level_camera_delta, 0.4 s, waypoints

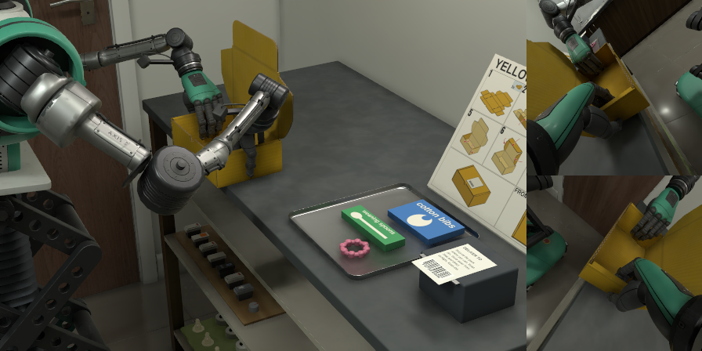R -63 836 1681, 5 99 -9, -46 10 88, 4, tips 15 37 123, 21 56 124, 5 56 122, -12 56 120, -27 56 108. L -175 831 1882, 6 99 -10, -46 11 88, 21, tips 15 -32 123, 21 -68 125, 4 -69 124, -12 -74 121, -27 -67 109. Base. Camera 1679, -2 45 89, 100 3 0

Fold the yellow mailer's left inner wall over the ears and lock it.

R500506500500500500496t503530486i499491497m500491495r500496498l500500500 L498502506500500501484t502485495i500516496m500508498r500505500l500503500 B500500500
